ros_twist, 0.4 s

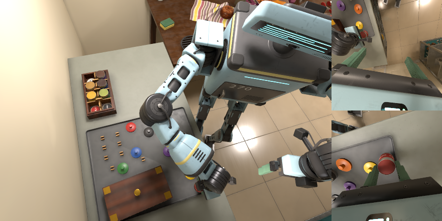R 510 -151 63, 0 0 -100, 91 42 0, 46. L 480 20 356, 0 -1 -100, 0 100 -1, 110. Base. Camera 633 -360 946, -45 0 -89, -15 99 8

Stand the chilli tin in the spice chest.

right_twist: {linear: {x: 0.000, y: -0.003, z: 0.077}, angular: {x: 0.00, y: 0.00, z: 0.00}}
right_gripper: {position: 0.037}
left_twist: {linear: {x: 0.000, y: 0.000, z: 0.000}, angular: {x: 0.00, y: 0.00, z: 0.00}}
left_gripper: {position: 0.110}
cmd_vel: {linear: {x: 0.000, y: 0.000}, angular: {z: 0.000}}
